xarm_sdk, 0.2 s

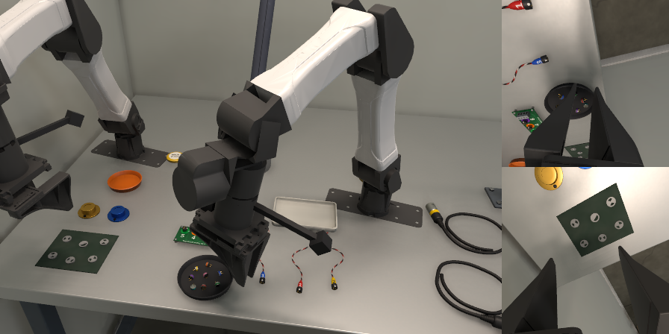R 388 -222 117, -7 4 -100, 7 100 3, 75. L 388 134 68, 8 -16 -98, 97 -21 11, 22. Camera 798 284 563, -78 -28 -56, -34 94 1
right.set_servo_cartesian([388.1, -222.0, 117.5, 178.0, -4.3, 176.0])
right.set_gripper_position(850)
left.set_servo_cartesian([388.0, 134.0, 68.1, 173.5, 8.0, 76.7])
left.set_gripper_position(245)

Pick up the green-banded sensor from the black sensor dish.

left.set_servo_cartesian([375.5, 98.0, 60.9, 170.4, 7.7, 58.4])
